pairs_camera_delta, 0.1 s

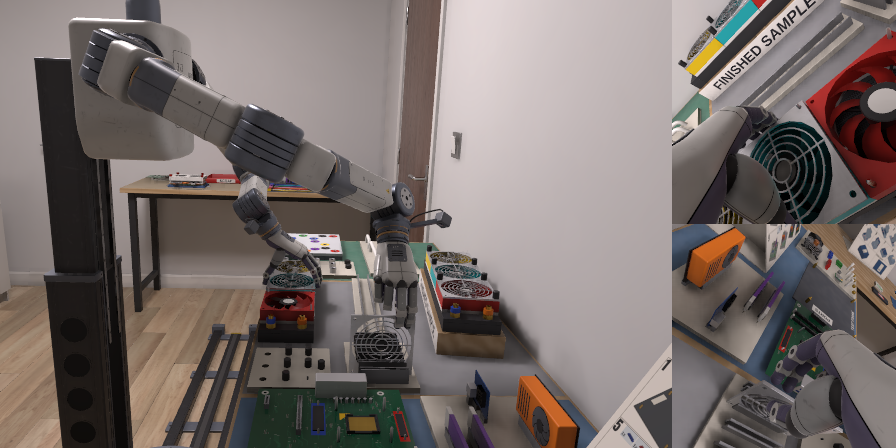R 120 173 922, -3 97 22, 3 22 -97, 15, tips 15 32 124, 24 62 125, 6 62 125, -10 40 66, -21 39 59. L -112 153 1278, -3 97 26, -100 -3 2, 96, tips 15 20 118, 21 -112 120, 4 -113 125, -12 -111 119, -28 -104 103. Base. Camera 1299, 3 -97 -22

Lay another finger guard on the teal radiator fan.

R: grip=-7 thumb thumb_x=+0 thumb_y=+5 thumb_z=+0 index index_x=+0 index_y=-5 index_z=+0 middle middle_x=+0 middle_y=-5 middle_z=+0 little little_x=+0 little_y=+0 little_z=-1 | L: position x=+0 y=+0 z=+0 thumb thumb_x=+0 thumb_y=-2 thumb_z=+1 index index_x=+0 index_y=+3 index_z=+2 middle middle_x=+0 middle_y=+0 middle_z=+0 ring ring_x=+0 ring_y=+0 ring_z=+0 little little_x=+0 little_y=-1 little_z=+0 | base forward=+0 left=+0 turn_left=+0.0
